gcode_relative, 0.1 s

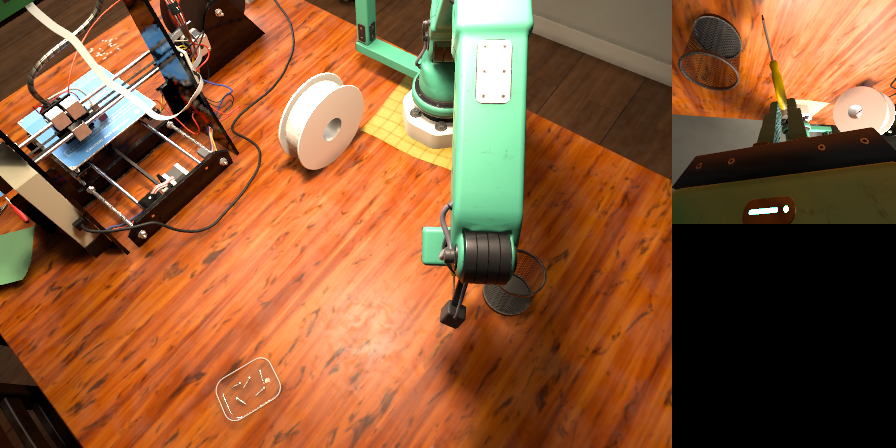R 333 226 178, -45 -30 -84, 58 -82 -1, 11. Camera 665 342 804, -34 -38 -86, -64 76 -9

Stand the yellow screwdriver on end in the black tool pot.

G91 G1 X-11.5 Y11.9 Z9.1 A-2.3 B2.6 C2.2 S0.0
